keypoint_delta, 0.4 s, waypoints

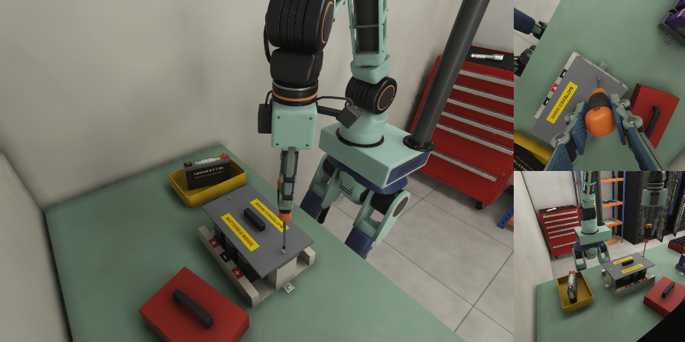R 53 344 390, 0 100 1, -7 1 -100, 31. Base. Camera 636, 0 61 80, 100 0 0

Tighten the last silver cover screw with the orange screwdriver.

R502500497482501460521500537 B500500500
